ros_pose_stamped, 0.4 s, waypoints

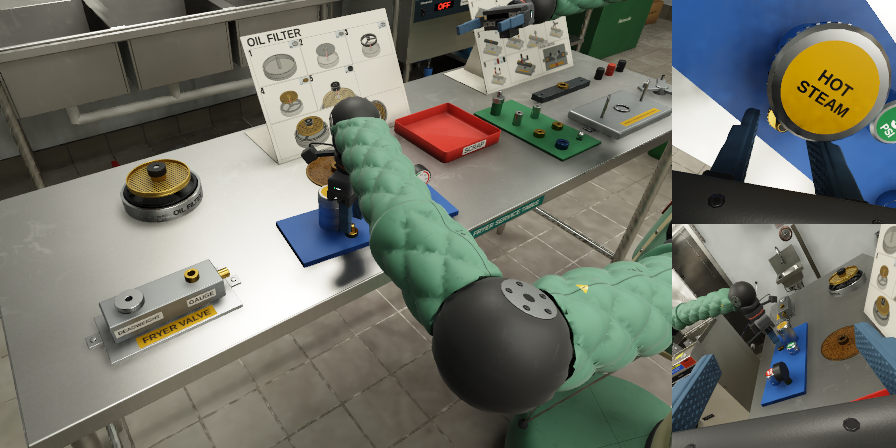R 656 -128 280, 27 96 -7, 91 -28 -31, 110. L 648 394 48, 0 0 -100, 11 -99 0, 40. Base. Camera 221 1031 657, 46 -63 -63, -80 -59 1
right_pose: {position: {x: 0.6564, y: -0.1276, z: 0.2799}, orientation: {x: -0.647, y: -0.342, z: -0.472, w: 0.491}}
right_gripper: {position: 0.1100}
left_pose: {position: {x: 0.6480, y: 0.3940, z: 0.0480}, orientation: {x: 0.998, y: 0.055, z: -0.002, w: 0.001}}
left_gripper: {position: 0.0399}
base: {forward: 0.0000, left: 0.0000, turn_left: 0.000}

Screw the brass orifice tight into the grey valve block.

right_pose: {position: {x: 0.6561, y: -0.1282, z: 0.2802}, orientation: {x: -0.647, y: -0.342, z: -0.472, w: 0.491}}
left_pose: {position: {x: 0.6480, y: 0.3940, z: 0.0260}, orientation: {x: 0.998, y: 0.055, z: -0.001, w: 0.001}}
base: {forward: -0.0002, left: -0.0003, turn_left: 0.000}
